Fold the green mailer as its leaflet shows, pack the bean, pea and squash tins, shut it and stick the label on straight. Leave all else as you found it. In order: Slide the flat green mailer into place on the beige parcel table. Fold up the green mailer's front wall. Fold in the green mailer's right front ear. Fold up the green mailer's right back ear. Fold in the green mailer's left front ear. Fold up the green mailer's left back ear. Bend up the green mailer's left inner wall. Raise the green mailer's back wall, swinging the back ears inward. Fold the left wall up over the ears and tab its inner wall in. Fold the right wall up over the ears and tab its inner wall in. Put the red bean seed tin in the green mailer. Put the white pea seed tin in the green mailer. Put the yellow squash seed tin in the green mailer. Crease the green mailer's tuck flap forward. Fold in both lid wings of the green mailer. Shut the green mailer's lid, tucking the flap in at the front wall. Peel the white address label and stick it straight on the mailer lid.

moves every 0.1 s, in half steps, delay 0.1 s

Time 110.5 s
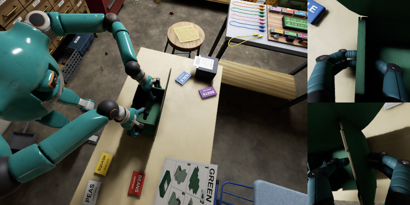C565 R485665302544590505457526413040t500471630i512527630m488529631e407596248 L505687353554583486476500403004t500511628i512490630m488490630e443630429

R487508443502484498500
R479508425499476496500
R480486429495472497500
R485460446489470498500
R488446449489474498500m500501500e455476470
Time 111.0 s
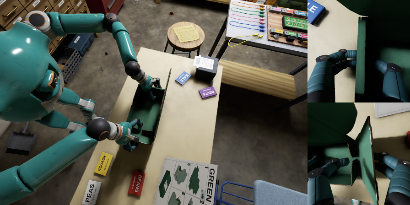C565 R480661286545589511477524406039t500471630i512528631m488526630e395596235 L505687353554583486476500403004t500511628i512490630m488490630e443630429

R486448442493480497500e453478470
R483470424500488498500e446490464
R483492414504494499500e443506460
R488504427
R495504452502500500500m500501500
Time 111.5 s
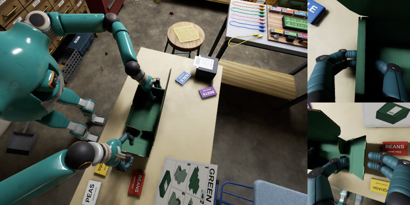C565 R474654267545588515488523403039t500471630i512528631m488527630e381595226 L505687353554583486476500403004t500511628i512490630m488490630e443631429

R500504478502500500500
hold
hold
hold
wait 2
R508504498
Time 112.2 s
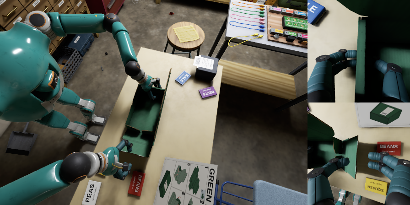C565 R474654264546587516488524404040t500471630i512528631m488528630e379595224 L505687353554583486476500403004t500511628i512490630m488490630e443631429

R510506500
hold
hold
hold
R502514487
R497530474
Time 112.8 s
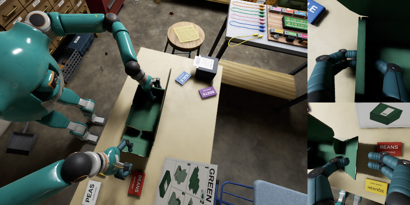C565 R474655264546587516488524404040t500471630i512528631m488528630e379596224 L505687353554583486476500403004t500511628i512490630m488490630e443631429

R493550456504498499500
R492566451506496499500
R497580466512494498500
R505578497518492497500
R514542532518492497500
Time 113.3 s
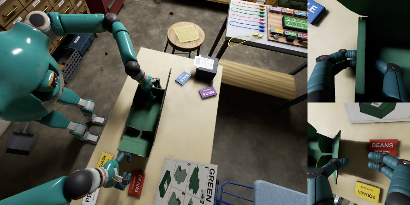C565 R472670255546585524492531405040t500471630i512528631m488528630e376604221 L505687353554583486476500403004t500511628i512490630m488490630e443631429

R522498559516492497500e518504509
R525472573512494498500e527490515
R523468575506498499500
R526478579504498499500
R524496581504498499500
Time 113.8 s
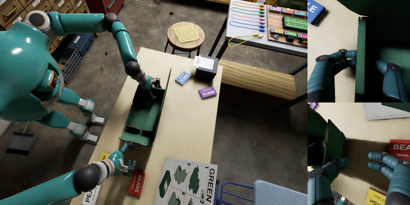C565 R477667272547581535497541409040t500471630i512528631m488528630e383603224 L505687353554583486476500403004t500511628i512490630m488490630e443630429

R526508580506498499500
R525518577506498499500
R524520569e543500530
R520520559496502503500
R517518554487506505500
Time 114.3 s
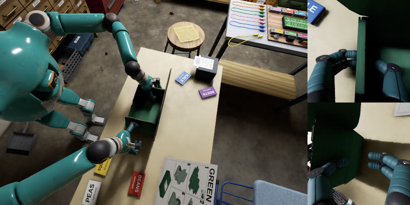C565 R481669292547579539499544410039t500472629i512528631m488528630e394603232 L505687353554583486476500403004t500511628i512490630m488490630e443631429

R516516550479510506500
R510516539471514508500
R507516525465516509500t500496502
R509518515465516509500
R513518506465516507500t500496503
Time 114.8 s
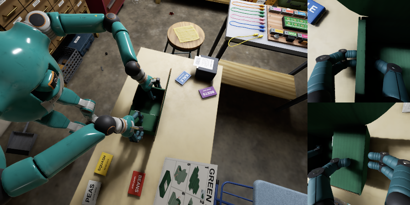C565 R483672301546587518489526404037t500473628i512528631m488528630e403598243 L505687353554583486476500403004t500511628i512490630m488490630e443631429

R516518501465518507500
R520520498465518507500
R524524497464518505500
R526528497464516503500e539506582
R527532495470514502500
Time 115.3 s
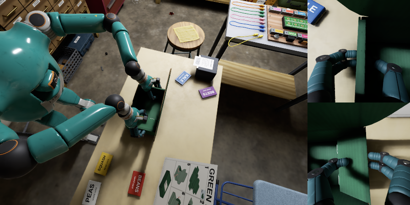C565 R487676301541589479472491404041t500470630i512528631m488528630e416596265 L505687353554583486476500403004t500511628i512490630m488490630e443630429

R527532493478512500500t500500501
R521534492487506498500
R517530493495500497500t500501500
R511522496m500499501
Rt500502500
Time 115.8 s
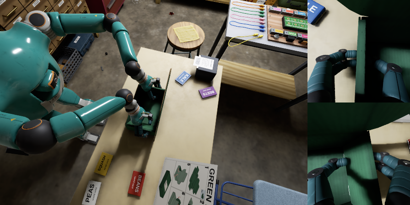C565 R491683299541584465466479408042t500469630i512528631m488528630e419601273 L505687353554583486476500403004t500511628i512490630m488490630e443630429

Rt500502500
hold
Rt500501500i500496500m500495500
R503508495504498497500t500500499i500495500m500494499
R503510493505496495500t500501499i500499500m500499499
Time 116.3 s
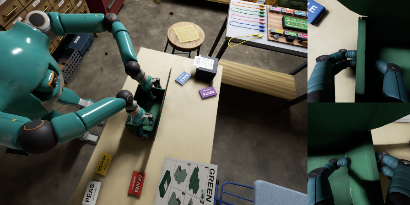C565 R491683299541584465466479408039t500470630i512527631m488527631e419601272 L505687353554583486476500403004t500511628i512490630m488490630e443630429

R503512493507496495500t500509496i500495498m500495497
R503512493507496495500t500518492i500489494m500490495
R503512493507494493500t500513495i500492496m500491496
R503512493507494493500t500510497i500492497m500491497
R502512491505496495500i500493498m500492498
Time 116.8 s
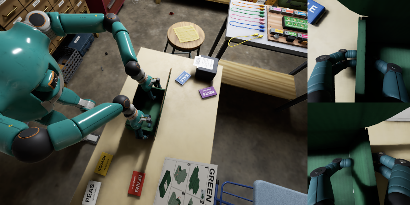C565 R491685298548583473469487406025t500479626i512520628m488520628e417601266 L505687353554583486476500403004t500511628i512490630m488490630e443630429

R502516491505496495500t500509497i500492498m500491498
R502516489505496497500t500510497i500491498m500491498
R502516489506496499500t500511496m500491498
R502516489504496501500t500512495
R502516489504498501500m500492498
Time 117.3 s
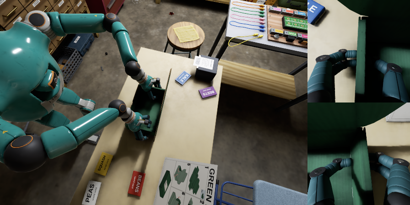C565 R491684298553583481473495404022t500479628i512518628m488518628e415600261 L505687353554583486476500403004t500511628i512490630m488490630e443630428

R504516489504498501500t500513494i500493497m500492498
R504516489504496499500
R504516489504496499500t500514492i500493497
R504516489504496501500
R504516489504496501500t500519490i500489497m500489497 L502544508
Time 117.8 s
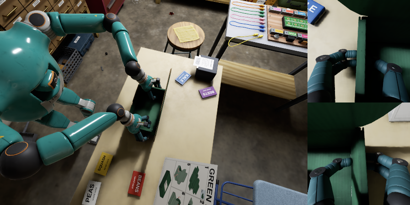C565 R491684297555583488477501403021t500478628i512516628m488516627e413601257 L505687353554583486476500403004t500511628i512490630m488490630e443630428

R502516489504496499500
R502516491502498500500t500520489m500488497
R504516491500500502500t500521487i500489496
hold
Rt500521486i500489495m500488496
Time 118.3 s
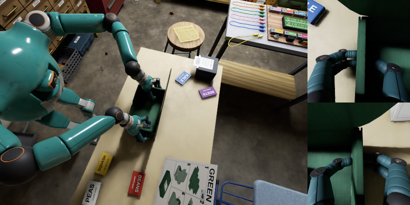C565 R491684297556583492479505402018t500479630i512515628m488515628e412601255 L505687353554583486476500403004t500511628i512490630m488490630e443630428

hold
Rt500522485i500487495m500486495
hold
R504514497
Rt500516489i500489496m500488496
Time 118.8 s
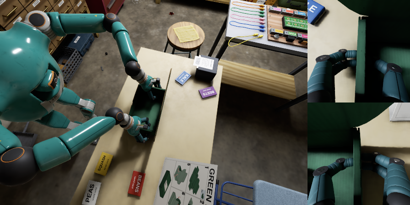C565 R491685296555583491479504402005t500488626i512510627m488510626e412601255 L505687353554583486476500403004t500511628i512490630m488490630e443630428

R505510503
R505504503506496499500
R507500505510492498500t500517488i500488495m500487495
R507500503512490498500t500518487i500486494m500485494
R507500503514490497500
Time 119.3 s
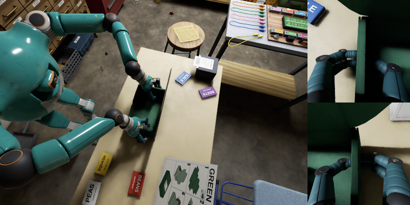C565 R491684296556583496482507402005t500489628i512510628m488510628e410601252 L505687353554583486476500403004t500511628i512490630m488490630e443630428

R506502501512492498500
R506502501510494498500
Rt500519484
hold
hold
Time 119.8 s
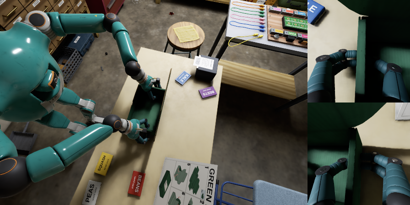C565 R491684296557582504486514402005t500488629i512510629m488510629e409602249 L505687353554583486476500403004t500511628i512490630m488490630e443630428

R509504502492506502500t500518484i500488494m500487494e512494520
R506508501482512503500t500515487i500490496m500490496e522488538
R506508501476516503500t500513490i500493498m500492498e525492546
R506512499476516503500t500511492i500494499m500493499
R505520497486510503500t500509493i500495499m500494499
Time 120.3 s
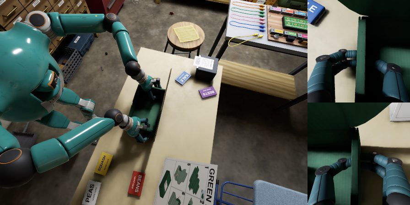C565 R491684296556582487477501403004t500489628i512510629m488510629e413600257 L505687353554583486476500403004t500511628i512490630m488490630e444631428

R505528495t500508494
R503538493t500508495
R502548491t500506498i500495498m500494498
R502554491m500495498
R502554489i500496498
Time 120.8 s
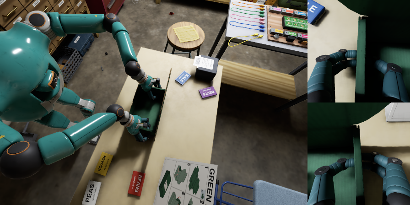C565 R491687296556581483475498403005t500488627i512510629m488510629e414602258 L505687353554583486476500403004t500511628i512490630m488490630e444631428

R500556490t500506499i500496499
R500558488m500495499
hold
hold
hold
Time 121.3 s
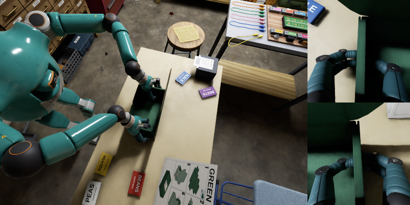C565 R491688296554583484475498403005t500488627i512510629m488510629e415603259 L505687353554583486476500403004t500511628i512490630m488490630e444631428

hold
hold
R502540489t500503499i500498499m500497499 L501534506t500490495i500509496m500509496
R503528493t500500499i500499500m500499500 L501524504t500500499i500501500m500501500
R503516495t500498500i500501500m500501500 L500514502t500502500i500499500m500499500
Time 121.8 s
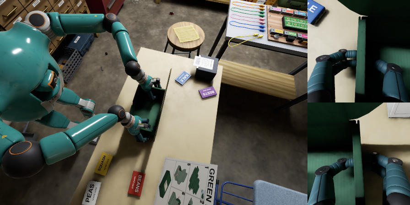C565 R491688296553583484474498403005t500488627i512510629m488510629e414602259 L505687353554583486476500403004t500512628i512490630m488490630e444631428

R504504499t500497500i500503500m500503500 L500504500t500503500i500497500m500497500
R504494499t500496500i500504500m500504500 L500494500t500503500i500496500m500496500
R502484502t500491502i500509500m500509500 L498484500500500498500t500508501i500491500m500491500
R495460503501500506500t500487501i500514501m500515501e491470498 L490460502501500506500t500517501i500484500m500485500
R483438505505498517500t500489501i500513501e485456495 L480438502503500516500t500513501e500482500
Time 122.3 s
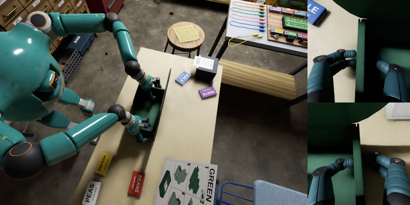C565 R491685296553583483474497403019t500481628i512517629m488517629e413599258 L505684353553584487476500403018t500519629i512484630m488484630e444628429

R475420507511498524500t500493501i500509501e480450490 L474420505505498526500m500491500e506446489
R469418508512498528500i500504501 L471424506508498529500t500501500
R475430507511498524500 L478430504506500521500
R483458505507498517500 L484460503503500516500
R493482504504500509500 L495482503502500510500
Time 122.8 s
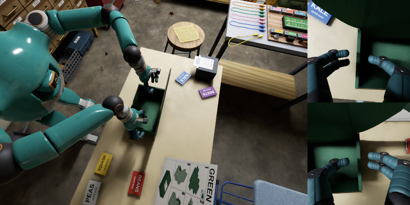C565 R484666298536593491476500403039t500471629i512527630m488527630e409590256 L498666354537592491476500403039t500529629i512472630m488473630e445617427

R498496502 L498496500
hold
hold
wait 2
R498502498
R496502499
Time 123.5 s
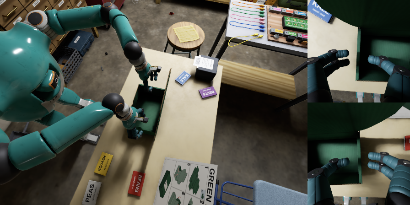C565 R483664298533594492476500403039t500471629i512528630m488527630e409589255 L497664354533594492476500403039t500529629i512472630m488473630e445616426

hold
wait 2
Lt500502502i500499502m500498502
Lt500510510i500490510m500490510
Lt500526516i500474516m500473516
Lt500539514i500462514m500461514
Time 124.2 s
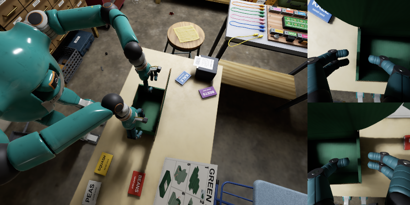C565 R483664298533594492476500403039t500471629i512528630m488527630e408589255 L497664354533594492476500403052t500535636i512466637m488466637e445616426

Lt500535506i500466506m500466506
Li500480501
Lt500509498i500491499m500492499
Lt500503499i500497500
hold
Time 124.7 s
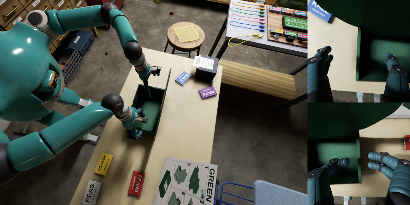C565 R483664298533594492476500403039t500471629i512528630m488527630e408589255 L497664354533594492476500403126t500575645i512426646m488427646e445616426

Rt500499502i500502502m500502502
Rt500490510i500510510m500510510
Rt500479515i500527516m500527516
Rt500465515i500539514m500539514
Rt500468507i500534506m500534506
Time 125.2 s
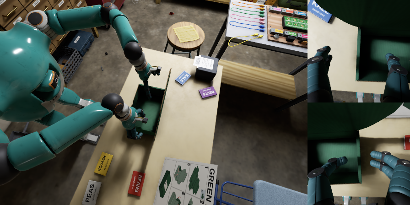C565 R483664298533594492476500403072t500457642i512546644m488546644e409589255 L497664354533594492476500403126t500575645i512426647m488426646e445616426

Rt500477501
Rt500487498i500508499m500508499
hold
hold
R488496492502506502500t500509500i500492500m500491500 L496494513500500498500t500492500i500508500m500508500
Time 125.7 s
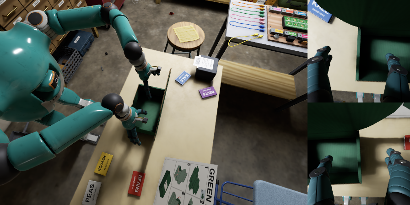C565 R483664298533594492476500403126t500425646i512574647m488574646e409589255 L497664354533594492476500403126t500575645i512426647m488426646e445616426

R474488483505516503500t500513500i500488500m500487500 L492482530499500496500t500487500i500512500m500513500
R453474468511532504500i500489500m500488500 L481464559499500494500t500488500i500511500m500512500
R437468451516546507500t500508499i500490499m500489499 L473450581496500493500t500491500i500510500m500511500
R445472425518562511500t500506500i500489500m500488500 L471444591496500493500t500493500i500511500m500511500
R463486405519574513500t500506500i500489500m500488500e457492456 L472448587498500492500t500494500i500511500m500511500
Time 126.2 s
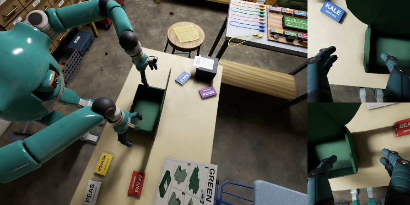C565 R472658289527596493451507413101t500440646i512559647m488557646e399585245 L493655368538592490476499403102t500561646i512441647m488442647e438611444

R483498393519580515500t500506500i500489500m500494500 L480462565t500494500i500510500m500511500
R492502389519582515500t500507500i500496500m500495500 L488476541500500498500t500494500i500511500m500512500
R498508386517582515500t500507500i500496500m500497500 L494488520t500493500i500511500m500512500
R499514390515580515500t500498500i500499500 Lt500492500i500511500m500512500
R501528400513574514500t500501500i500494500m500494500 Lt500491500i500511500m500512500
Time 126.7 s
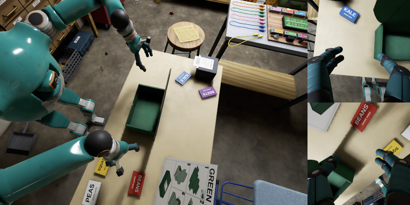C565 R468658261509599496404508472082t500449646i512548647m488547646e393589237 L489647381542590489476499403076t500551646i512457647m488459647e432608453

R503538410509566513500t500503500i500498500m500499500e512524498 Lt500491500i500512500m500506500
R503534434504546509500t500503500m500499500 Lt500491500i500505500m500505500
R505522462501528506500t500507500i500496500m500497500 Lt500491500i500506500m500504500
R503514483t500503500i500501500m500501500 Lt500489500
R501504496500504500500 Lt500492498i500509498m500508498
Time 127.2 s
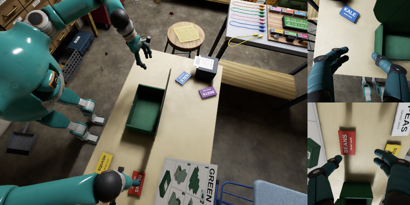C565 R469666243499600500402499517074t500452646i512544647m488544646e396594237 L489647381541590489476499403051t500538646i512469647m488469647e432608453

Lt500497500i500501500m500501500
Lt500494499i500504499m500504499
Rm500501500 Lt500499501i500497501m500498501
Li500498500
R500498500
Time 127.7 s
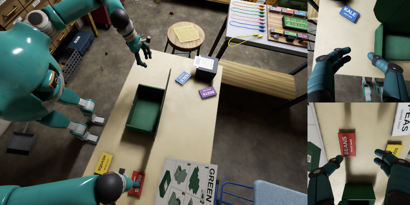C565 R469666243499600500402499518076t500453646i512546647m488546647e395594236 L489647381541590489476499403041t500530646i512472647m488472647e432608453

L500498500
R500498500 Lm500499500
hold
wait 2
B504501498
B516504493
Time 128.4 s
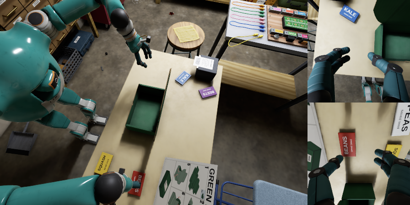C565 R469666243500600500402500518076t500453646i512546647m488546647e396594236 L489647381541590489476499403043t500531646i512471647m488471647e433607453

L504502499 B529508488
B535509486
B530507488
hold
hold
